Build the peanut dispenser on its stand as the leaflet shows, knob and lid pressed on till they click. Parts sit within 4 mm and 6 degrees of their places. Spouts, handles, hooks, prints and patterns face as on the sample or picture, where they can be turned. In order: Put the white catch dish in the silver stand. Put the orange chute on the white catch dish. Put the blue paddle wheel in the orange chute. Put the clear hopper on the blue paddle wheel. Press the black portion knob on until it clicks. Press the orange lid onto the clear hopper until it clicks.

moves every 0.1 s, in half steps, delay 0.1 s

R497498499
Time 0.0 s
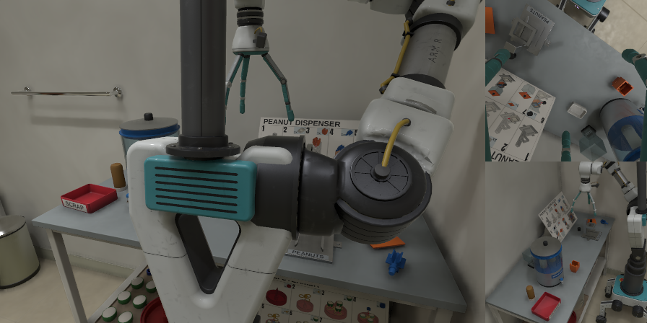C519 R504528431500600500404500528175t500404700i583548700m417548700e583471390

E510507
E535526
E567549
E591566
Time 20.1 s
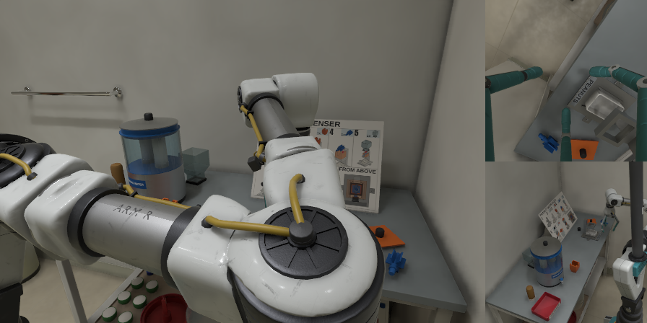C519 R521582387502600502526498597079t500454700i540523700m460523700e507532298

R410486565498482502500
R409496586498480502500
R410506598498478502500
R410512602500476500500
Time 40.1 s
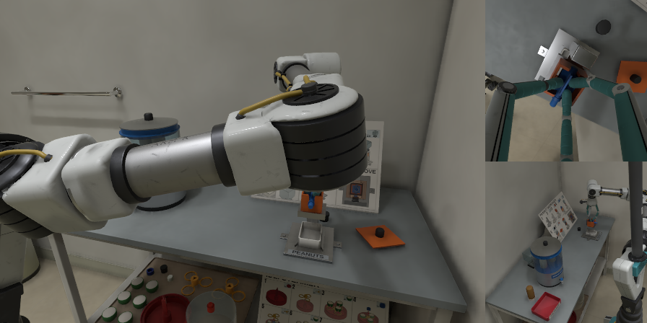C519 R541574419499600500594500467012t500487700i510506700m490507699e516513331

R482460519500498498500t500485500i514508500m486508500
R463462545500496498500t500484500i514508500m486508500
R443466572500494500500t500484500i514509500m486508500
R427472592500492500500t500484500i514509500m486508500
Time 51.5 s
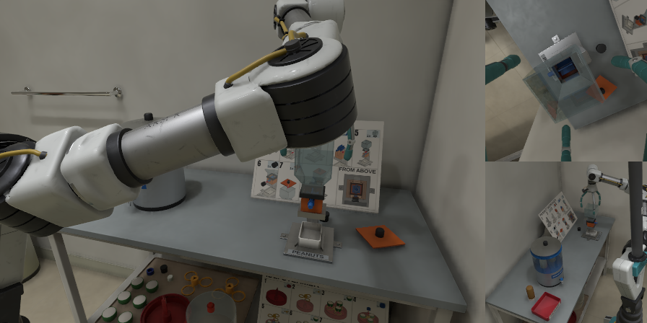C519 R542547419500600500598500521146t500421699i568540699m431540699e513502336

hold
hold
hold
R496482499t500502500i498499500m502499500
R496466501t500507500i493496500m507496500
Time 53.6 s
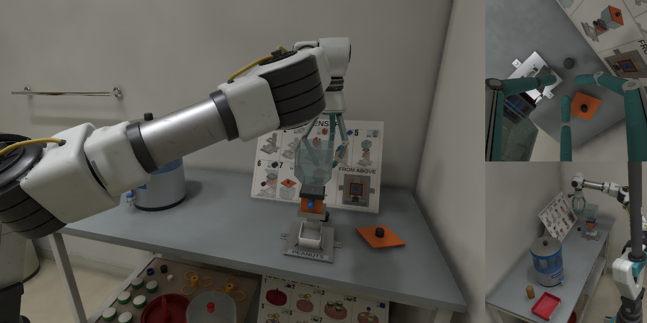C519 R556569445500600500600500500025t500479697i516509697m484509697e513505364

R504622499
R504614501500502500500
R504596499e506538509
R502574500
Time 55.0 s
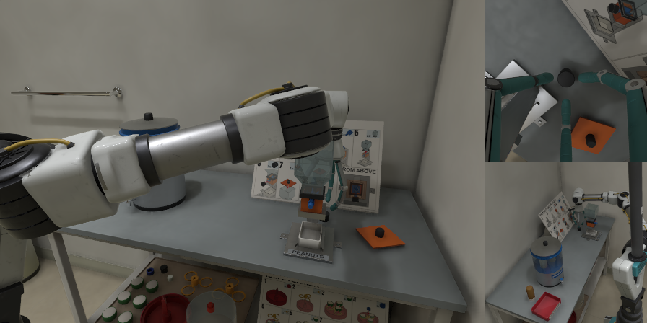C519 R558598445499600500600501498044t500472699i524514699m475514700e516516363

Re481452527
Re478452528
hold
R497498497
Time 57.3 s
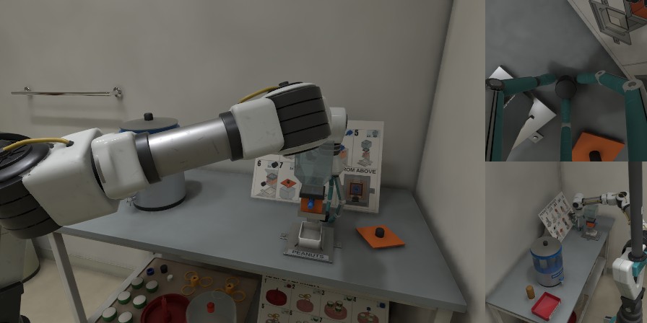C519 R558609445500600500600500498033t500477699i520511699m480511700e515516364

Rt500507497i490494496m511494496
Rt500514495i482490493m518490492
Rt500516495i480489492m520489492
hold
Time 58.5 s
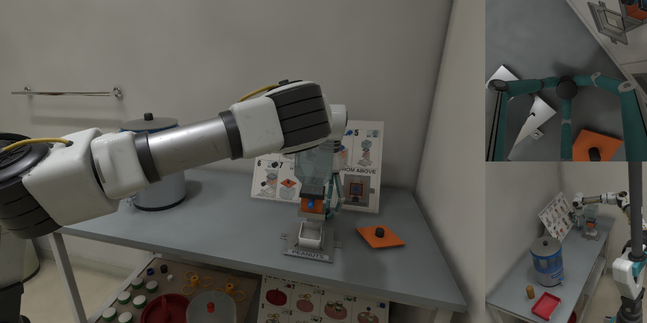C519 R558606445500600500600500498022t500483698i516509699m485509699e515515364

R533458509515496511500
R550464505520494518500
R559470489527494519500
R556476467533494517500
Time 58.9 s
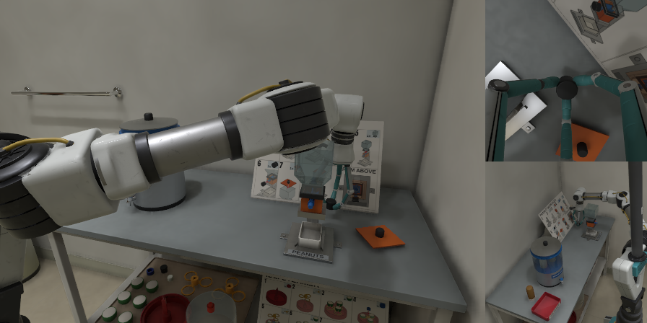C519 R564600447493599510600507500022t500483697i516509699m485509699e515515365

R546476442537496510500e515518423
R534478425540498505500
R520480416543502499500t500512497i479489492m518488492
R508484410542504495500
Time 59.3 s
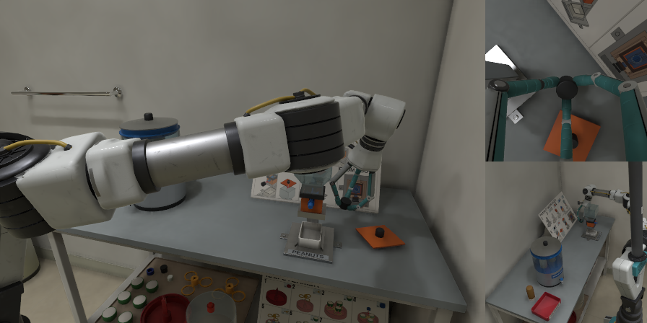C519 R572596439486594530599513505022t500483698i516509699m485509699e517518353

R498486410543504490500
R488486410542506488500
R480484412542506486500
R474484414542508486500
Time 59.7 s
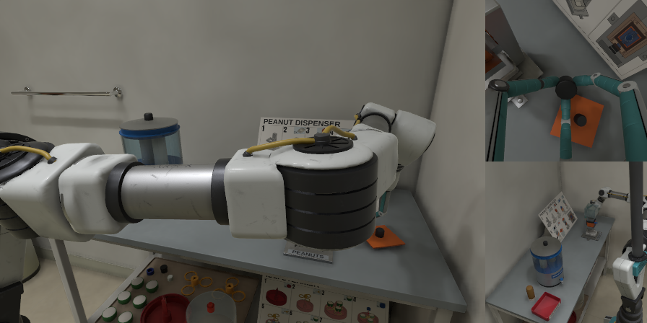C519 R573594425493584554600506504022t500482698i515509699m485508699e516525322

R468486415542508484500
R463486416544510484500e420566362
R457484419545510482500
R450484425545510482500
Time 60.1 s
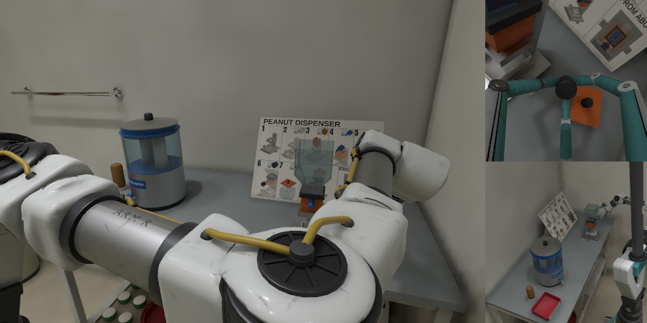C519 R569590412504568573600496499022t500482698i515509699m485508699e504535294

R445484428547512479500
R437484432547512479500e384576403
R431482438548512477500e374588416
R425482447548512477500i481489492m519490493e368606434
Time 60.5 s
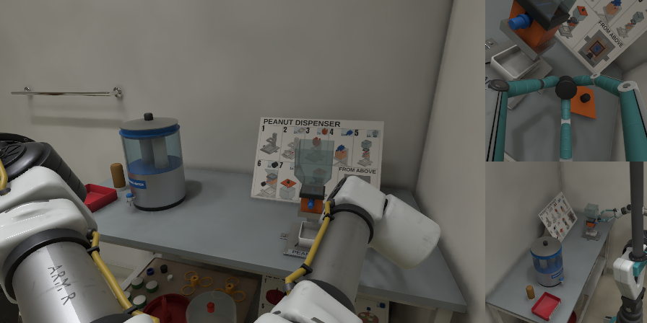C519 R560586400517545588598485489022t500482698i515509699m485508699e485547273

R415482462548514477500
R409484478546514477500
R406482501543510480500
R410486518535508484500e412586501
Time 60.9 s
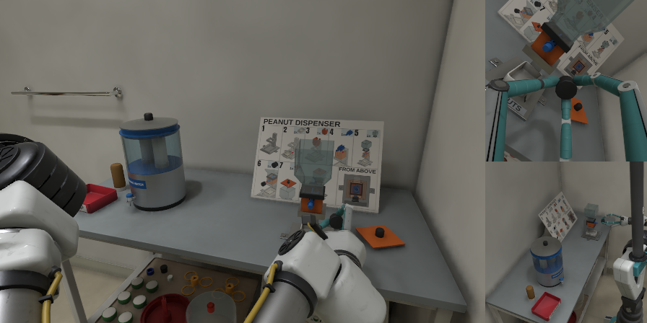C519 R547582394529516594594476475022t500482698i515508699m485509699e462564262

R429490528524504488500e451544501
R449494528515502495500e481510496
R469496519e496504501
hold
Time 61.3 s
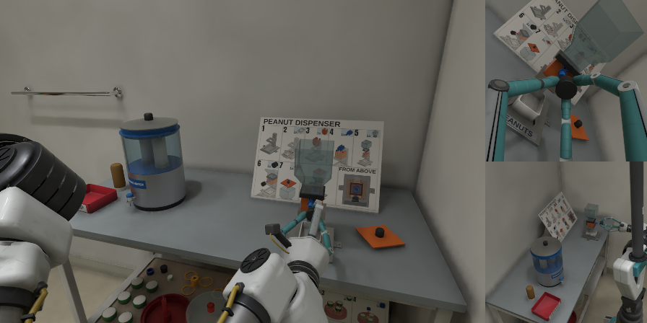C519 R536580399532500595591474469022t500482698i515508699m485509699e451573261

hold
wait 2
R498498500
R498498502
R499500504
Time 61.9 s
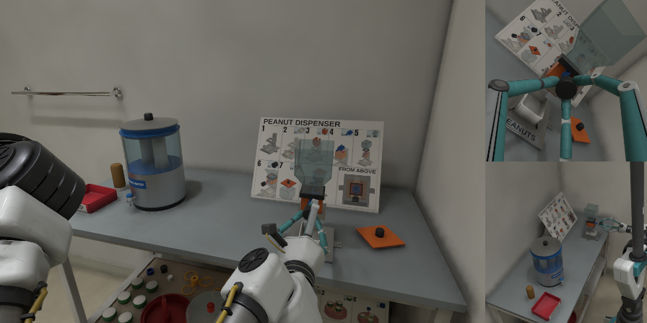C519 R535580399532500595592475469022t500482698i515508699m485509699e451572261

R500500508
R501500512
R501498514
R501498514500502498500
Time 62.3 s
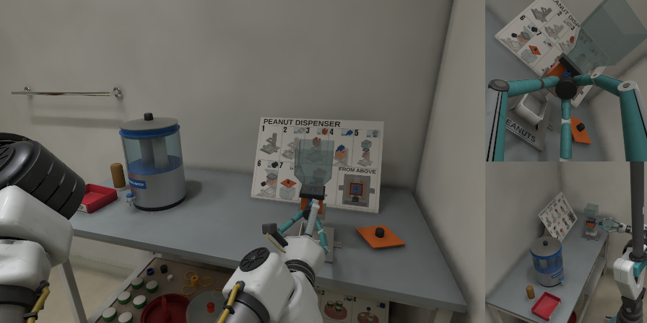C519 R535580401532500595592475469022t500482698i515508699m485509699e453572262

R501496514
R501496514
R501496514
R503498514
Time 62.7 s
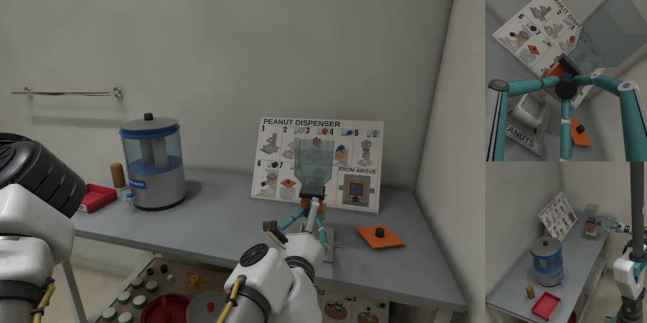C519 R536580403533500595591474468022t500482698i515508699m485509699e456570262

R503496512
R501496514
R501496514
R501498512
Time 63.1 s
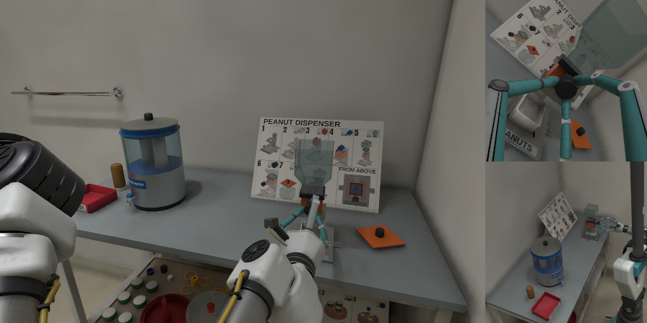C519 R537580405533500595591474468022t500482698i515508699m485509699e459568263

R500498510
R500498510
R500500510
R501500512
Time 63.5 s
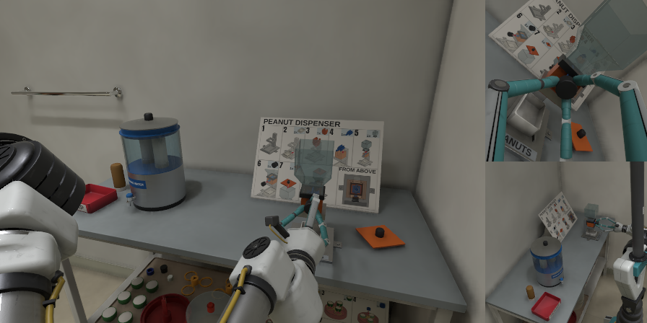C519 R538580407533500595591474468022t500482698i516508699m486509699e462567264

R501502514
R502504516
R498498500i479490492m516489493
hold
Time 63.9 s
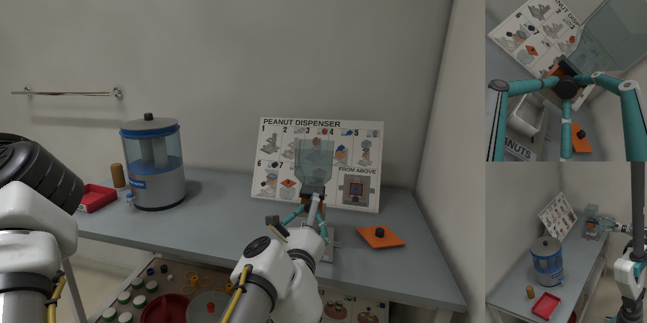C519 R538580408533499594591474468022t500482698i516508698m487509698e463567264

hold
hold
hold
hold
R496498501495500485500
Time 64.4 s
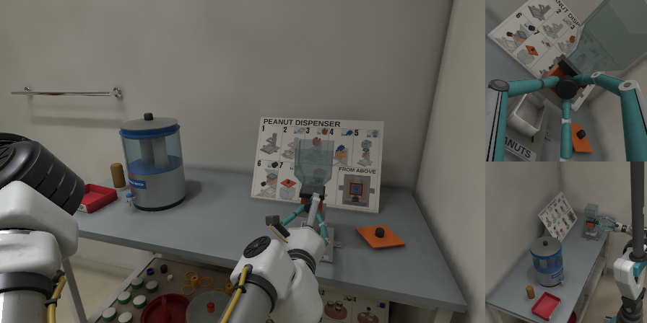C519 R538580408533499594591474468022t500482698i516508698m486509698e463567264

R496498499489500470500
R495498497486500458500
R495498497485500454500
R497498495485500452500
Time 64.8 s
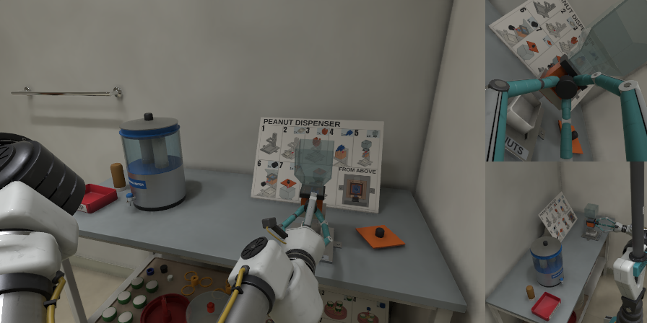C519 R538580407533499595587460470022t500482698i516509698m486509698e462569264

R497496495484500455500
R497496495489500468500
hold
hold
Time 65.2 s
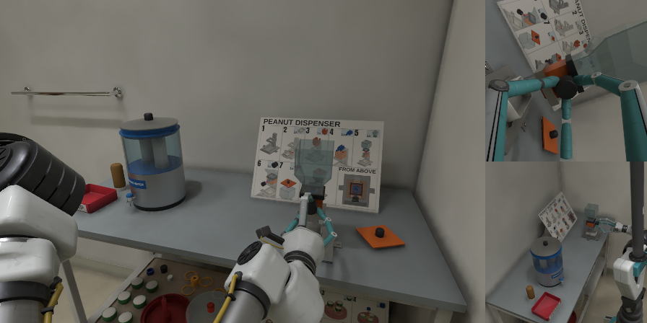C519 R538580407532499595573437474022t500482698i516509698m486509698e458574265

hold
hold
Rt500507498i489495496m508494497
Rt500501500i500500501m500500501
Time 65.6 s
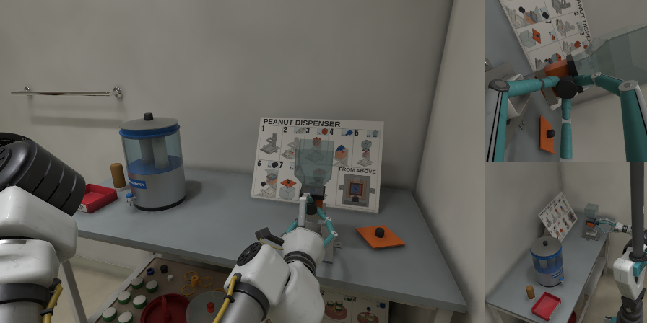C519 R537580406532499595572435475022t500482698i516509698m486509698e458575265

Rt500499500i501500500m499500500
Rt500498500i501500500m499500500
Rt500498500i501500499m499500499
Rt500497500i502501500m498501500
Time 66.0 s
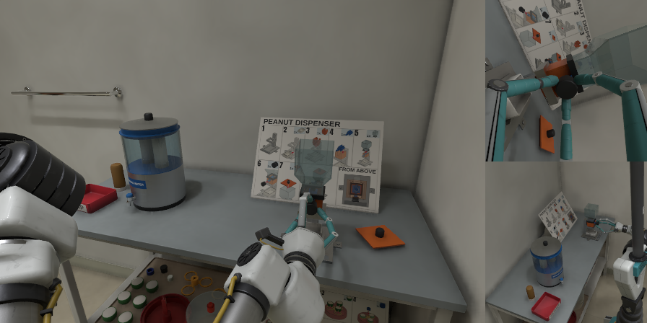C519 R538580406532499595572435475027t500480698i518510699m484510699e458575265

Rt500493500i506504500m493504500
Rt500494501i506504501
Rt500496501
Rm498501501
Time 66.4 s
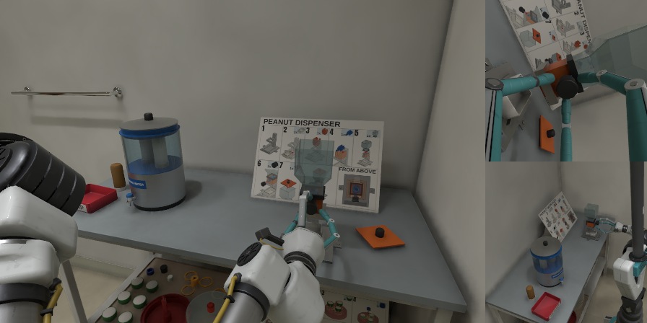C519 R538580406532499595572435475041t500473699i524513699m477513699e458574265

Rt500499500
Rm499500500
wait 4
R497496503
hold
hold
hold
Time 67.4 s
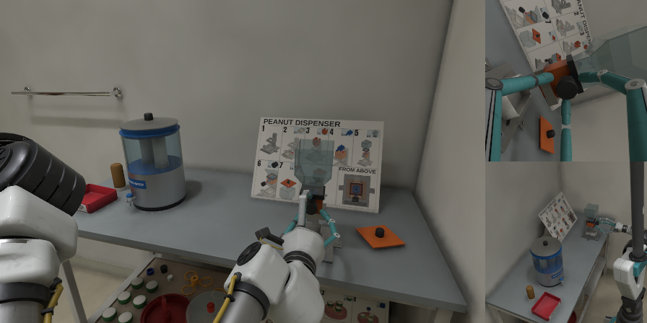C519 R537580407532499595572435475043t500472699i524514699m476514699e458574265

R491498488e479514497
R488498472e466514493
R485496460496500501500e460504487
R490494455492498502500e471484482
R513496456483492508500e504456481
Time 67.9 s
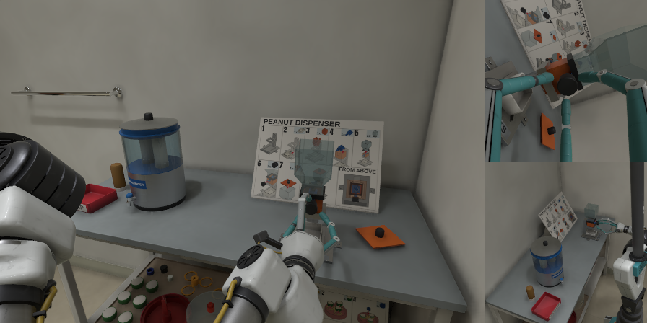C519 R536580403532499595572435475043t500472699i524514699m476514699e454574263

R540496458473486514500e541434489
R565498469464482521500e579418503
R578502482458480522500e605410519
R585508497454482523500e621406536
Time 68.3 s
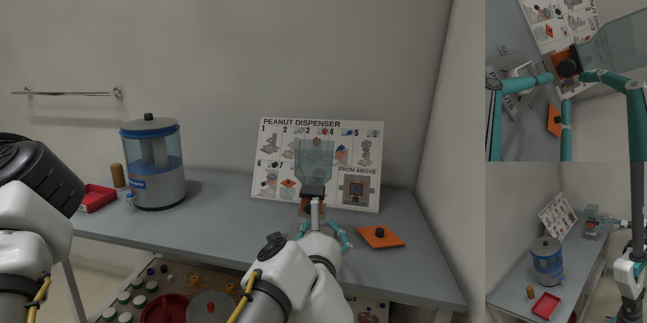C519 R541582396525515596578438489043t500472699i524514699m476514699e459563261

R587508511451486521500e625412552
R585510524449490520500
R581510533449492518500
R577510540446496516500
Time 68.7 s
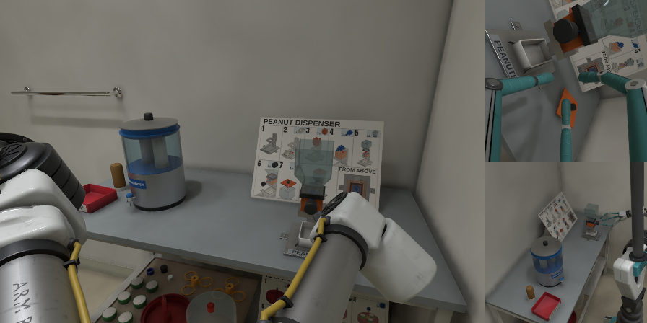C519 R556586396512543589585449513043t500472699i524514699m476514699e479547268

R574510545445498512500
R568508546445500510500
R564508549446500508500
R559506550446502508500
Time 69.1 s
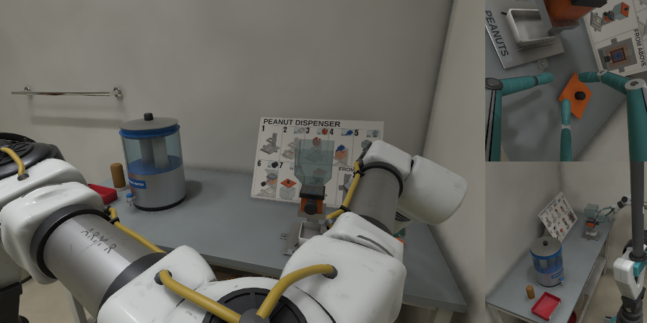C519 R569590402505570571589464530043t500472699i524514699m476514699e499537286

R554504549446504506500
R550502550444504505500
R546502549443506503500
R542500548445506502500e545460679
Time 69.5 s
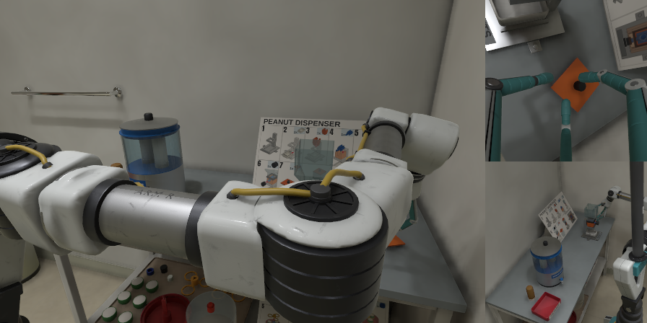C519 R579593409501589545590480538043t500472699i524514699m475514699e512530310

R537500545447506500500e529460680
R530498542451504499500
R523500540457504500500
R513504532469504501500
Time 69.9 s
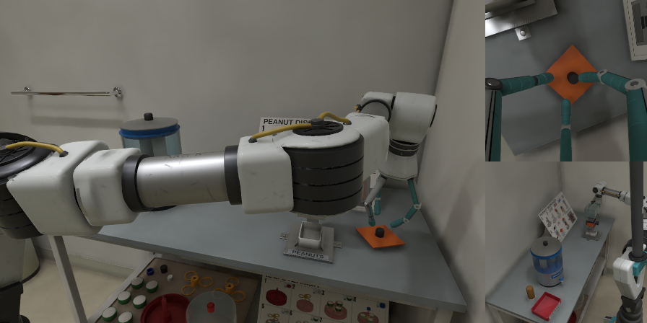C519 R586594415500599515592494540043t500472699i524514699m475514699e518523339

R505506521480502501500
R500502510
hold
hold
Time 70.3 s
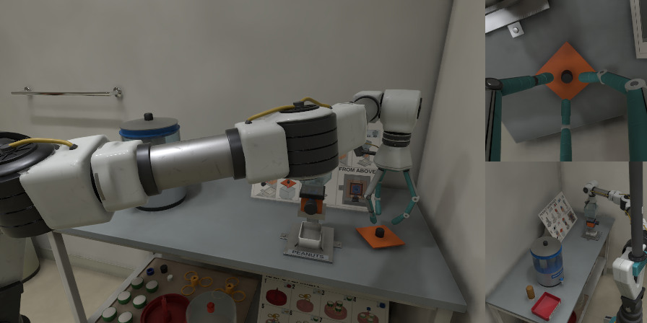C519 R588596419499600500592500539043t500472699i524514699m476514699e517522358

hold
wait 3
R495496497
hold
hold
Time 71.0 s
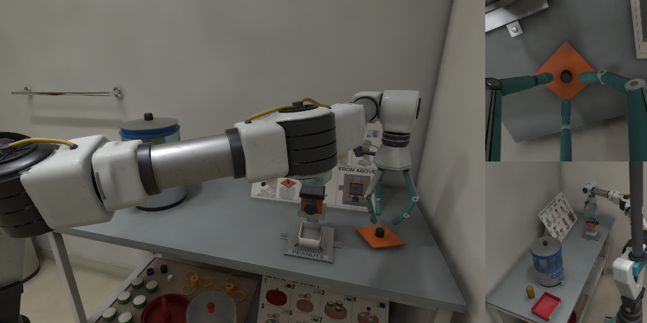C519 R589596419500600500592500539043t500472699i524514699m476514699e517523358

hold
R494508499t500503500i498499500m502499500
R494522501t500505500i496498500m504498500
R494542501t500501500i498499500m501499500
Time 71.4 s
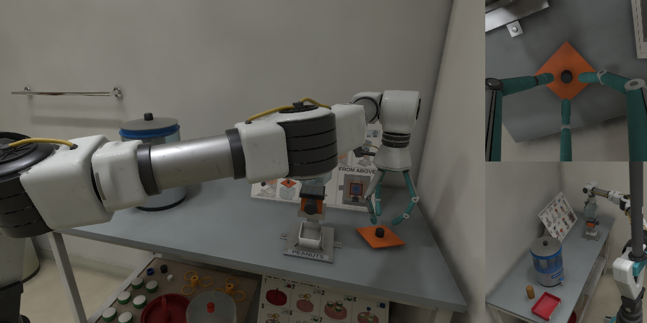C519 R589597419500600500592500539041t500474699i523513699m477513699e517523358

R494552501t500506498i492495498m508495498
R494546499t500501500i499499500m502499500
R496530499t500506499i493496498m507496498
R496512499t500498501i503502501m498502501
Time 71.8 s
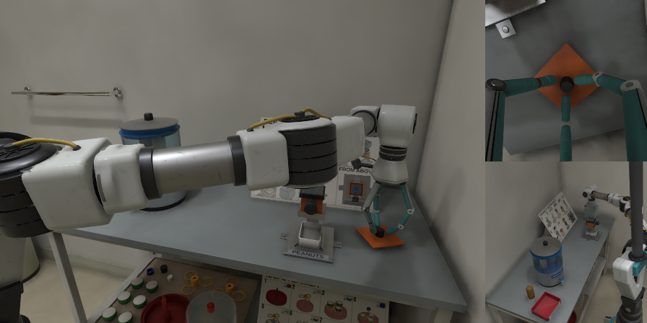C519 R588605419500600500592500539030t500478699i518510699m482510698e518526358

Rm497502501
R496498499
hold
hold
Rt500505500i495498500m504498500
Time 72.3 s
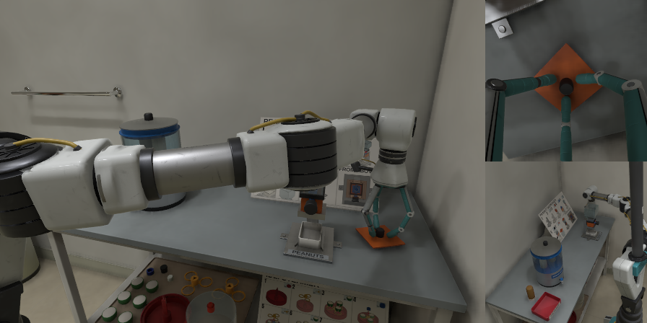C519 R588607419500600500592500539034t500477699i520512699m480512699e518527358

Rt500511500i491495500m509495500
Rt500507500i495497500m506497500
Rt500505499i493496498m507496498
Rt500512495i484491493m516490493
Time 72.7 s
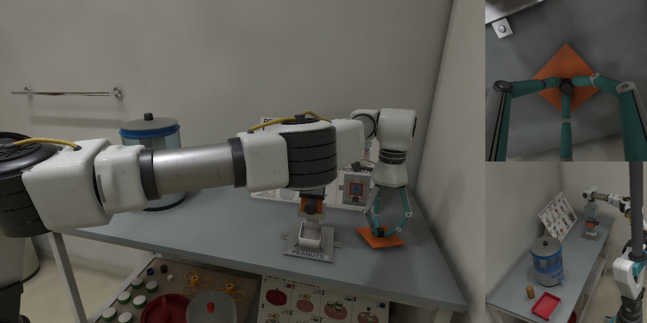C519 R588607419500600500592500539020t500485700i514509700m486509700e518527358

Rt500519492i475486489m524485489
Ri476486489m524486489
hold
Ri477485490m525485489
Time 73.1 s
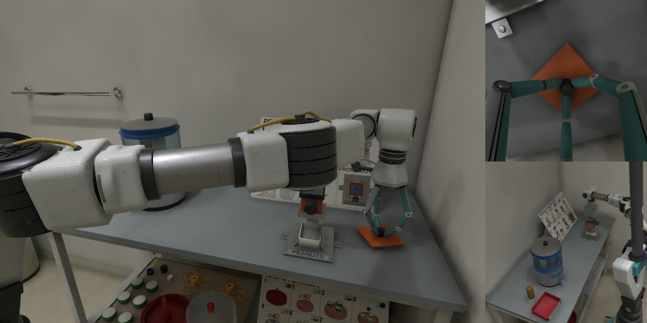C519 R588607419500600500592500539016t500487698i512508698m487508699e518527358

hold
hold
R496478499
R495456497
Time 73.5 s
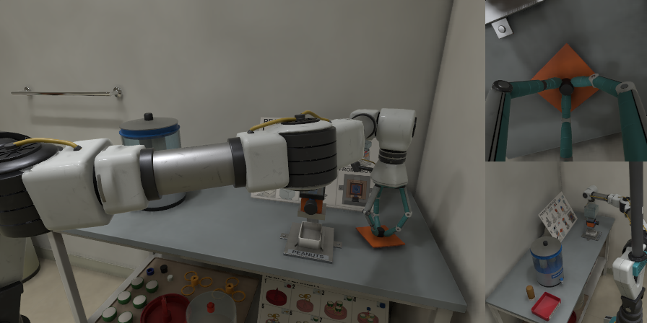C519 R588607419500600500592500539016t500487698i512507698m487508699e518527358

R491420498500504498500
R485392497500510498500e497458505
R479372499500514500500e493448506
R474364496500518500500e493446506
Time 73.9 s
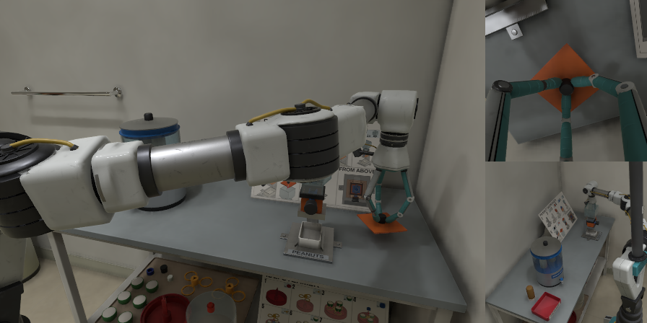C519 R588593419500600500593500536016t500487698i512507698m487508699e518523356

R472362494500520500500e491448506
R470362493498522500500
R467362491498522500500
R466364493498522500500
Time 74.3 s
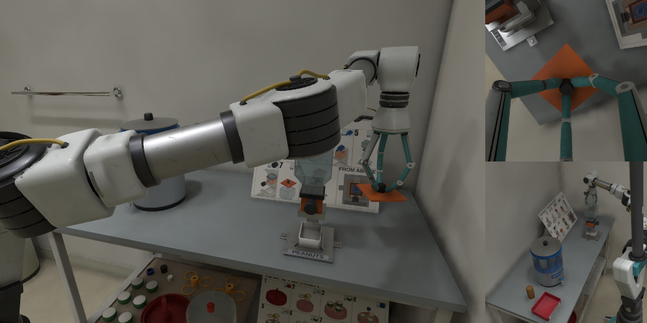C519 R584570418500600500597500524016t500487698i512507698m487508699e516513355

R463366492500524500500
R459366493500526500500e479444517
R451372493500526500500
R442382497500524500500
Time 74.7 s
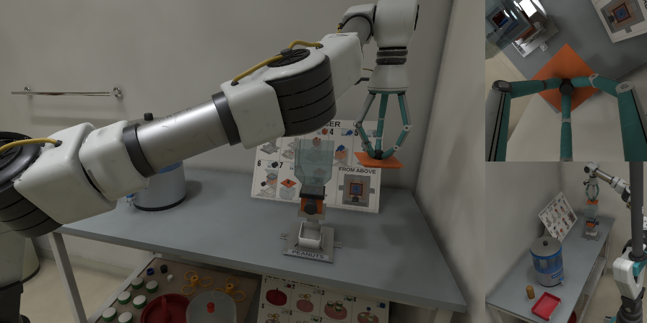C519 R578547417500600500599500510016t500487698i512507698m487508699e514504355

R429404502500522500500e483454489
R417430504500518500500t500517494i476487489m524485489e483452471
R407462505498514500500e485462454
R401486506498510500500e493480450
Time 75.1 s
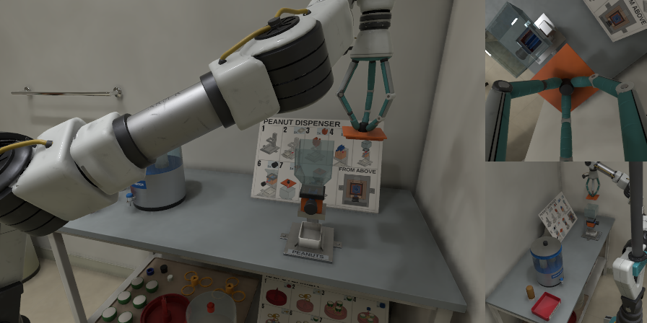C519 R566532418501600500600499498016t500487698i512508698m487508699e511495352

R413504505
R431512505500504502500
R457508501
R477502499
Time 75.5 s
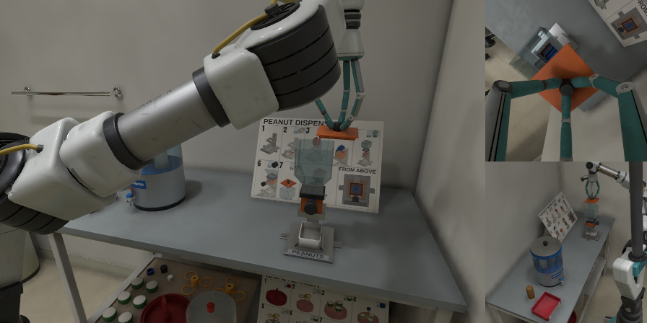C519 R553533419501600499600499494016t500487698i512508698m487508699e510493344

hold
hold
R496498501t500516494i477485489
hold
hold
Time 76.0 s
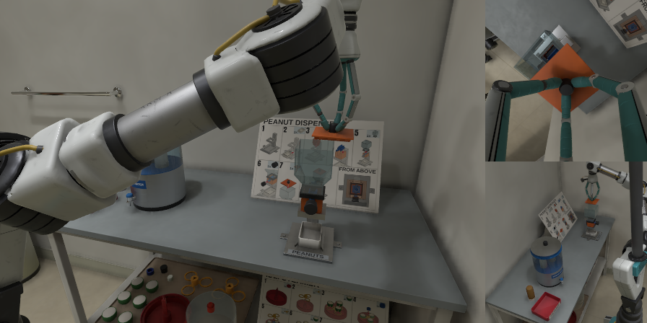C519 R551533419500600500600500493016t500486698i512508698m487508699e510493343

hold
R498498500
hold
hold
R496496501
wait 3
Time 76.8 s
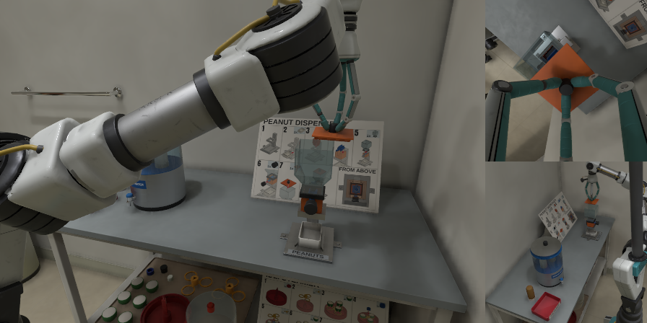C519 R551533419500600500600500494016t500486698i512507698m487507699e510493343

R487498499
R479498499
R465500500500498498500
R453504500502496498500
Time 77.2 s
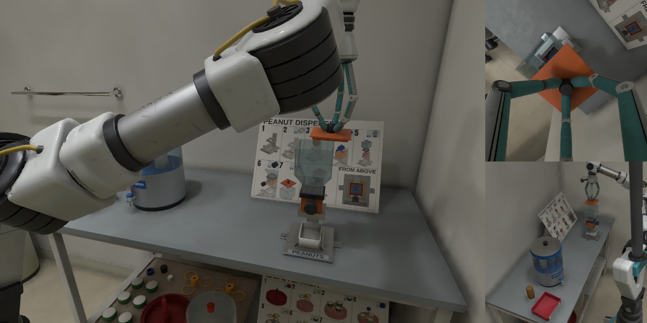C519 R549533419500600500600500494016t500486698i512507698m487507699e510494342

R449514501502496498500
R455522500
R469528501
R484528502
